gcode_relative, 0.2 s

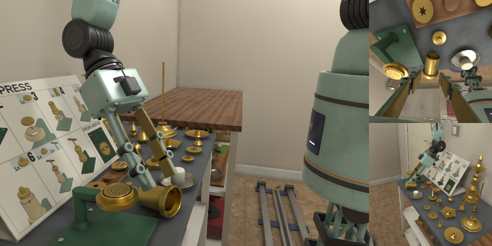R 524 313 91, -56 21 -80, -35 -94 0, 62. Camera 361 801 344, 20 -94 -26, -98 -22 3

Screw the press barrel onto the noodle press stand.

G91 G1 X0.0 Y0.0 Z-24.9
